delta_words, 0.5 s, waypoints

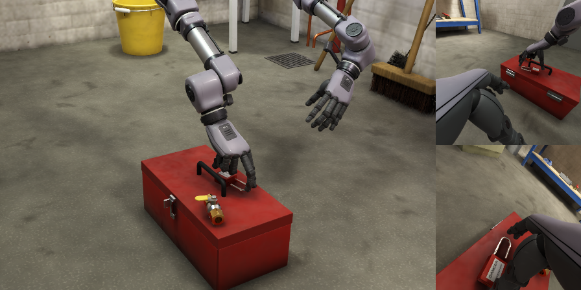R 45 651 1139, -5 100 5, 70 7 -71, 96, tips 15 -12 123, 26 105 124, 5 106 125, -11 40 66, -27 38 60. L 264 579 1367, -61 79 8, 7 -4 100, 96, tips 15 12 123, 26 -105 124, 5 -106 125, -16 -106 122, -40 -102 103. Base. Camera 838, 1 45 89, 100 -1 0

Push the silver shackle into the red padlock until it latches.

R down 16 away 1 tipaway 0t500500500r500499500l500500501 L right 0t500500500i500500500m500500500
